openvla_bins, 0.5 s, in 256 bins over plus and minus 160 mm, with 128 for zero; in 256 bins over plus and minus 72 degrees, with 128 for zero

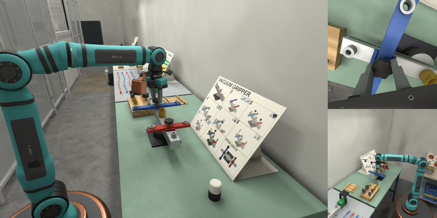R -36 -46 988, 2 91 41, 75 26 -61, 33. Camera 513, -2 -91 -41

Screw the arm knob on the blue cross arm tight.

128 128 128 128 105 118 117
